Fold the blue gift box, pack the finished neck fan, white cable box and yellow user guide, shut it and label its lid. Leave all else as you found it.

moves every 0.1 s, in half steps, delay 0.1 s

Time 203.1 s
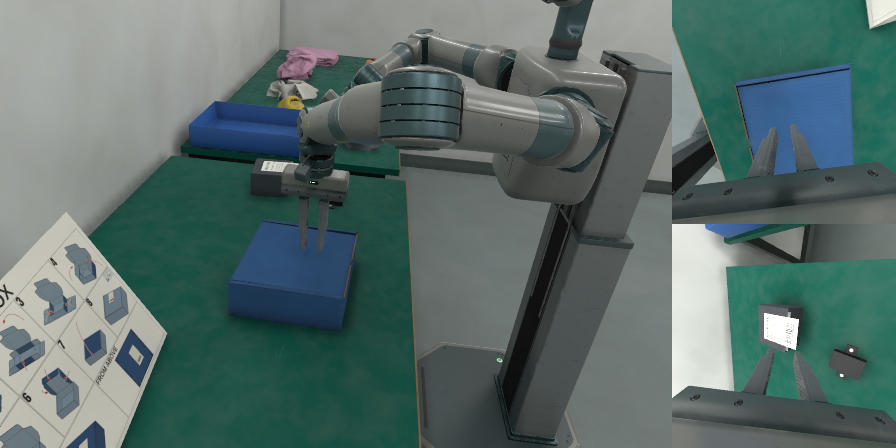C529 R489645619435574484576565492035e587580696 L493648483500600500401500514000e532550412

R520554519496482532500 L401492405e508512487
R513538508 L401492405e503512492
R506522503499494510500 L403492406e498518496
L416494415e494516501
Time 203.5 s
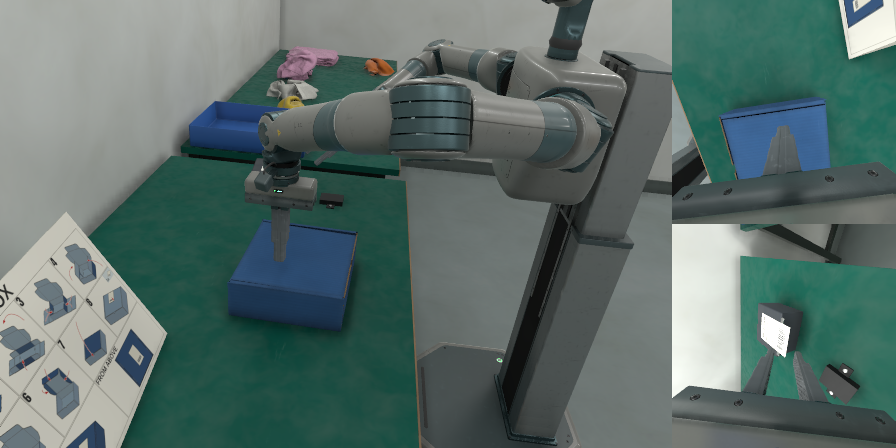C529 R492653622426563476565576498035e596586699 L478647468500600500401500515000e534552410

L432494431
L457496454
R504498500
hold
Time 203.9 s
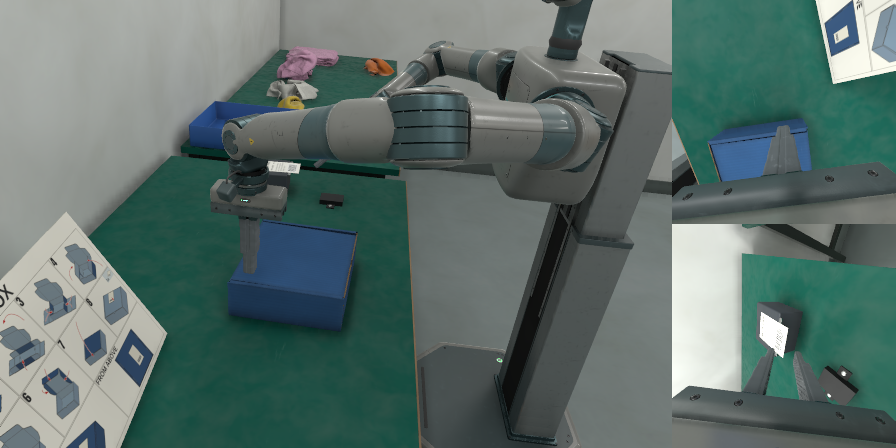C529 R492654622426562476564576499035e596586699 L467646458500600500401500515000e533553410

hold
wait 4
R502500498 L500498498
R502500496
L500500498
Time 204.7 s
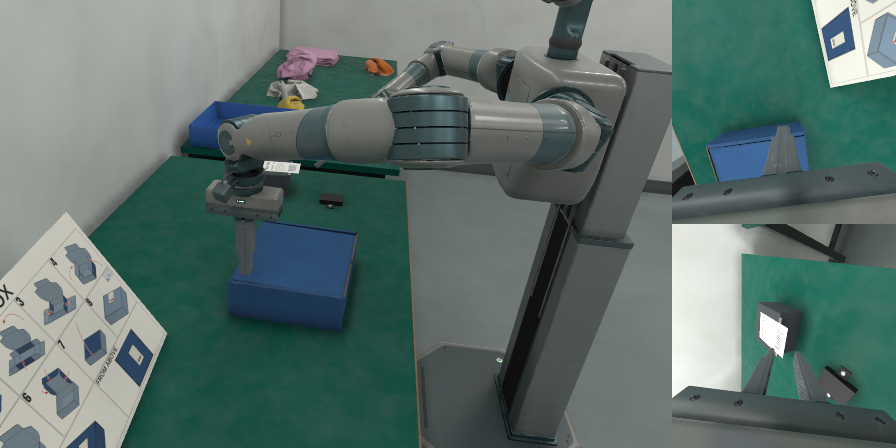C529 R492654622426562476565576499035e596586699 L466646457500600500401500514000e533553410

hold
hold
hold
R486508500
